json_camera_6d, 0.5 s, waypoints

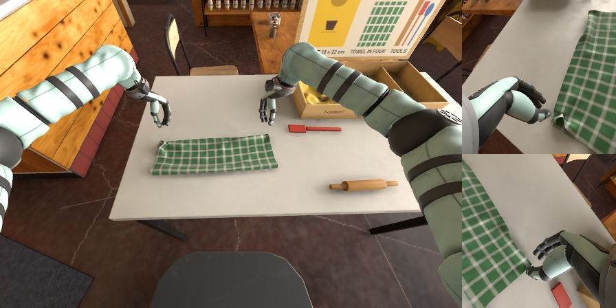R 122 -113 586, 2 88 47, -35 -44 83, 24, tips 12 21 104, 18 58 106, 3 58 105. L -230 -103 583, 0 88 47, -42 42 -80, 12, tips 13 -27 105, 18 -52 105, 4 -51 105. Base. Head 0 46. Camera 1281, 0 -53 -85
{"right": {"position": [0.122, -0.113, 0.586], "rotation": [-0.938, 0.178, -0.298, -0.347, -0.441, 0.828], "gripper": 0.024, "thumb": [0.012, 0.021, 0.104], "index": [0.018, 0.058, 0.106], "middle": [0.003, 0.058, 0.105]}, "left": {"position": [-0.230, -0.103, 0.583], "rotation": [0.907, 0.198, -0.372, -0.421, 0.422, -0.803], "gripper": 0.012, "thumb": [0.013, -0.027, 0.105], "index": [0.018, -0.052, 0.105], "middle": [0.004, -0.051, 0.105]}, "base": [0.000, 0.000, 0.000], "head": [-0.001, 0.800]}

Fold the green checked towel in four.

{"right": {"position": [0.111, -0.111, 0.579], "rotation": [-0.896, 0.270, -0.351, -0.442, -0.476, 0.761], "gripper": 0.024, "thumb": [0.013, 0.021, 0.104], "index": [0.018, 0.058, 0.106], "middle": [0.003, 0.058, 0.106]}, "left": {"position": [-0.219, -0.096, 0.582], "rotation": [0.870, 0.268, -0.414, -0.493, 0.451, -0.744], "gripper": 0.002, "thumb": [0.013, -0.035, 0.103], "index": [0.018, -0.047, 0.104], "middle": [0.004, -0.047, 0.104]}, "base": [0.000, 0.000, 0.000], "head": [-0.001, 0.800]}
